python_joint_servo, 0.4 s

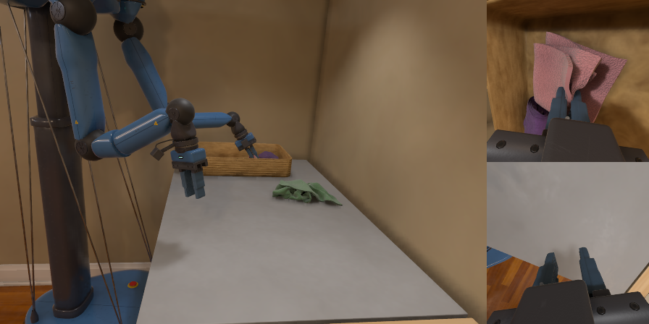R joints 18 0 121 0 -108 -68, 436 -329 952, 20 -6 -98, 75 -63 19, 34. L joints 25 17 74 18 -62 -120, 625 398 857, 56 -4 -83, -83 1 -56, 9. Torso joints 742. Base. Camera 564 -1198 1306, 0 96 -28, 100 2 6
right.servo_j([0.311, -0.007, 2.104, 0.003, -1.890, -1.188])
right.gripper.move(0.034)
left.servo_j([0.429, 0.303, 1.292, 0.314, -1.077, -2.099])
left.gripper.move(0.009)
torso.move(0.742)
base.move(0.000, 0.000, 0.000)

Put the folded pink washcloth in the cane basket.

right.servo_j([0.312, -0.007, 2.104, 0.003, -1.890, -1.189])
left.servo_j([0.456, 0.306, 1.258, 0.362, -1.072, -2.261])
left.gripper.move(0.005)
